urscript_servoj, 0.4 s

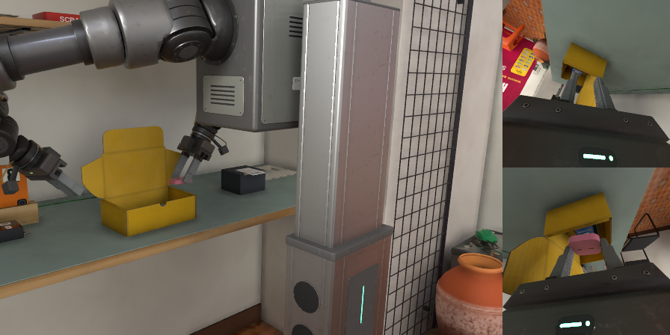R joints 69 24 -89 110 -55 -17 77, 438 0 116, 3 54 -84, -100 5 0, 50. L joints 56 68 -74 102 -52 24 47, 439 315 131, 1 -72 -70, 97 17 -16, 30. Torso joints 808. Base. Camera -597 725 415, 70 -68 -21, -69 -72 2
servoj([1.2054, 0.4208, -1.5577, 1.9190, -0.9570, -0.2890, 1.3443]) # right
rq_move(139) # right
servoj([0.9796, 1.1822, -1.3001, 1.7864, -0.9080, 0.4106, 0.8189]) # left
rq_move(185) # left
set_torso([0.808])
set_base([0.000, 0.000, 0.0000])

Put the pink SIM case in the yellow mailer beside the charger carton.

servoj([1.2046, 0.1729, -1.5790, 1.6993, -0.9442, -0.2844, 1.3299]) # right
rq_move(145) # right
servoj([0.9806, 1.1833, -1.2994, 1.7876, -0.9086, 0.4119, 0.8200]) # left
set_torso([0.807])
set_base([0.000, 0.000, 0.0002])
